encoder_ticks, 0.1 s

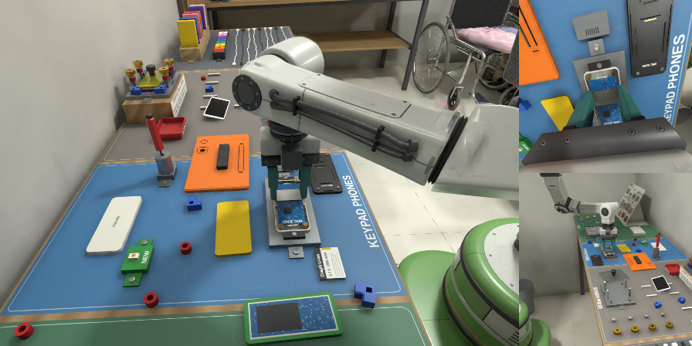R joints -87 49 110 120 -45 -95 -129, 617 36 831, 0 0 -100, -100 -2 0, 44. Torso joints 502. Base. Camera 660 476 1208, 1 -79 -61, -100 1 -4
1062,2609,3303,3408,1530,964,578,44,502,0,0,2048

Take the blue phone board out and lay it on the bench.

1066,2612,3289,3421,1520,948,573,34,502,0,0,2048
